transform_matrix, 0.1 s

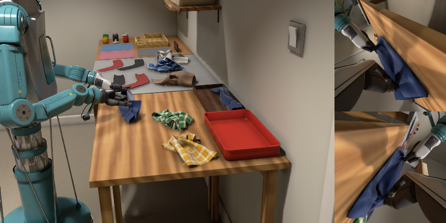R 448 -102 64, 91 -25 -33, 26 97 0, 0, tips 13 38 125, 17 52 126, 7 45 63. L 441 106 65, 90 29 -32, -30 95 1, 0, tips 15 -42 126, 17 -56 127, 6 -45 63. Base. Camera 338 -1583 603, 17 92 -37, 98 -19 -3
right matrix: -0.315 0.258 0.913 0.448 0.081 0.966 -0.245 -0.102 -0.946 -0.003 -0.325 0.064; gripper: 0.000; thumb: 0.013 0.038 0.125; index: 0.017 0.052 0.126; middle: 0.007 0.045 0.063
left matrix: -0.309 -0.302 0.902 0.441 -0.092 0.953 0.288 0.106 -0.947 0.006 -0.322 0.065; gripper: 0.000; thumb: 0.015 -0.042 0.126; index: 0.017 -0.056 0.127; middle: 0.006 -0.045 0.063
base: 0.000 0.000 0.000

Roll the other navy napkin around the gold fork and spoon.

right matrix: -0.228 0.292 0.929 0.438 0.066 0.956 -0.285 -0.103 -0.971 -0.004 -0.238 0.064; thumb: 0.017 0.060 0.117; index: 0.021 0.029 0.116
left matrix: -0.222 -0.336 0.915 0.431 -0.076 0.942 0.327 0.107 -0.972 0.003 -0.234 0.065; thumb: 0.017 -0.067 0.116; index: 0.020 -0.032 0.116
